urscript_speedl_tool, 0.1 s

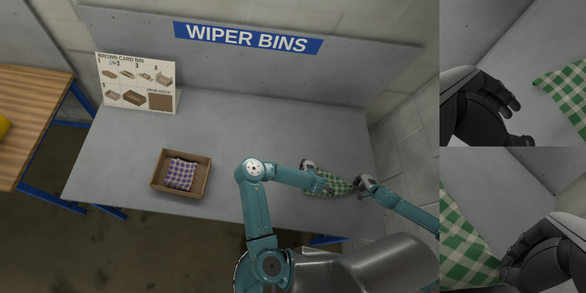R 738 1108 343, 0 100 3, 21 -3 98, 0, tips 15 42 122, 20 56 125, 5 57 124. L 452 1051 384, 0 100 4, -21 4 -98, 37, tips 15 -21 124, 21 -73 125, 4 -73 125. Base. Camera 1978, 4 90 44, 100 -5 0

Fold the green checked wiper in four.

speedl(in_tool([0.000, 0.000, 0.000, 0.00, 0.00, 0.00]), a=5) # right
rq_move(255) # right
set_thumb([0.000, 0.000, 0.000]) # right
set_index([0.000, 0.000, 0.000]) # right
set_middle([0.000, 0.000, 0.000]) # right
speedl(in_tool([0.036, -0.004, 0.025, -0.03, 0.04, 0.00]), a=5) # left
rq_move(157) # left
set_thumb([0.000, 0.000, 0.000]) # left
set_index([0.000, 0.000, 0.000]) # left
set_middle([0.000, 0.000, 0.000]) # left
set_base([0.000, 0.000, 0.00])
